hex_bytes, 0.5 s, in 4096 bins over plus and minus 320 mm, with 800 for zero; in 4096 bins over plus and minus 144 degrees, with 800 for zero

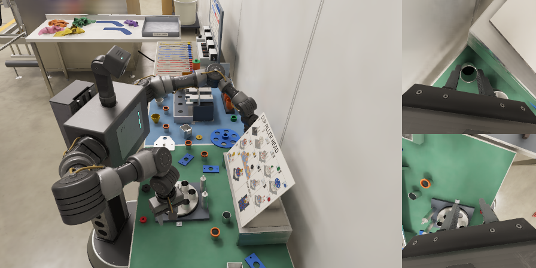R -93 852 555, 0 100 0, -84 0 -54, 46. L 309 1029 1084, 14 97 -21, -83 0 -56, 37. Base. Camera 1869, 2 64 77, 100 -3 0

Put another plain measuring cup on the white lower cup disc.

80080080080080080094C81D80477A800800800C16800800800
